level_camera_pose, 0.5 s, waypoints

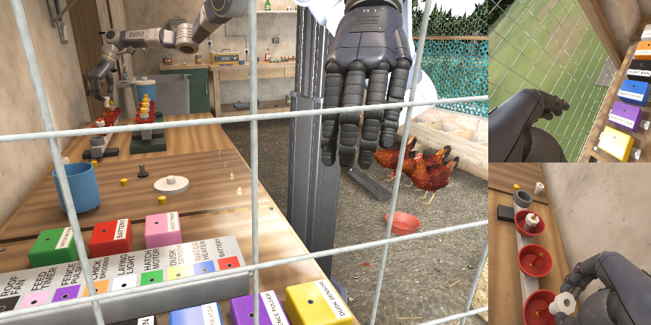R -554 218 1263, 0 100 0, -42 0 -91, 23, tips 15 28 124, 23 66 125, 6 66 125, -10 42 56, -22 42 51. L 108 111 342, 0 100 0, 37 0 93, 96, tips 15 12 123, 21 -106 124, 4 -106 125, -13 -107 122, -28 -104 102. Base. Camera 1221, -1 38 93, 100 2 0
R362554566500600500458500409023t500500500i500500500m500500500r500500500l500500500 L527528336500600500537500593096t500500500i500500500m500500500r500500500l500500500 B500500500

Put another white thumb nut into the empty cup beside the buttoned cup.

R362555566500600500458500409008t501511497i499494499m500495498l501499501
